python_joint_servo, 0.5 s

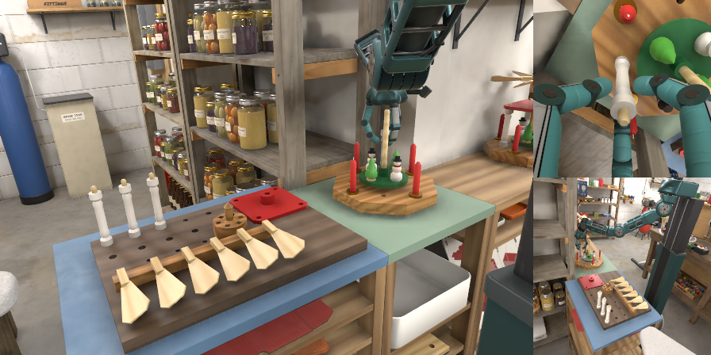R joints 25 47 53 -29 -72 -133, 587 -294 926, -1 0 -100, -34 94 1, 25, tips 0 -20 151, 19 11 152, -17 10 152. Torso joints 722. Base. Camera -216 317 1213, 88 -30 -36, -35 -94 -6
arm.servo_j([0.440, 0.815, 0.928, -0.499, -1.258, -2.322])
arm.gripper.move(0.025)
arm.move_thumb(0.000, -0.020, 0.151)
arm.move_index(0.019, 0.011, 0.152)
arm.move_middle(-0.017, 0.010, 0.152)
torso.move(0.722)
base.move(0.000, 0.000, 0.000)

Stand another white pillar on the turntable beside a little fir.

arm.servo_j([0.440, 0.821, 0.996, -0.489, -1.323, -2.358])
arm.gripper.move(0.034)
arm.move_thumb(0.000, -0.025, 0.152)
arm.move_index(0.022, 0.013, 0.152)
arm.move_middle(-0.022, 0.013, 0.152)
